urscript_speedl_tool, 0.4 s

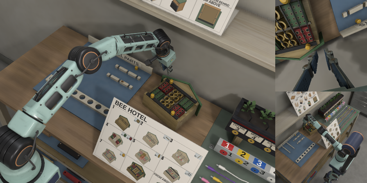R 245 1040 993, 27 92 29, -72 0 69, 23. Base. Camera 1201, 7 78 63, 100 -9 0

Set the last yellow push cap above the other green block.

speedl(in_tool([0.014, 0.226, -0.008, -0.06, -0.04, -0.12]), a=5)
rq_move(212)
set_base([0.000, 0.000, 0.000])
